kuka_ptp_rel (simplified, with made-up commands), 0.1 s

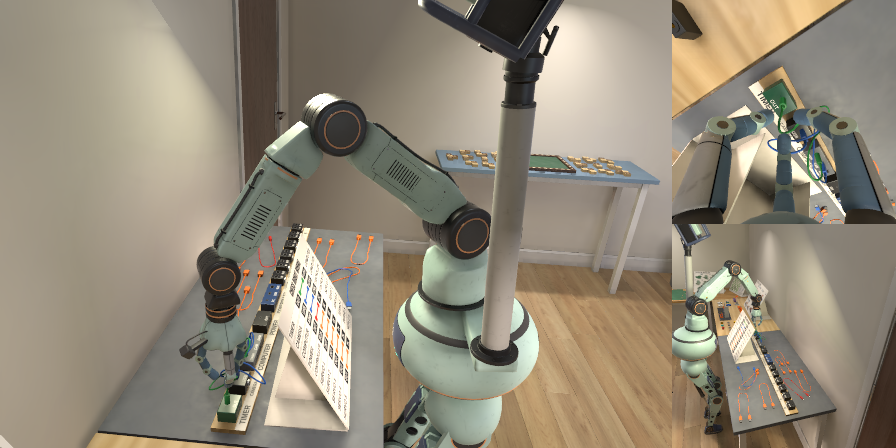R joints -24 41 100 -4 34 88, 462 212 117, 0 0 -100, 50 -87 0, 28, tips 0 -22 146, 19 11 147, -20 12 147. Torso joints 313. Base. Camera 190 1021 843, 6 -91 -41, -100 -8 4

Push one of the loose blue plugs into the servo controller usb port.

PTP_REL {A1 -0.05, A2 -1.56, A3 -0.05, A4 0.14, A5 1.61, A6 -0.13}
GRIP(27.0)
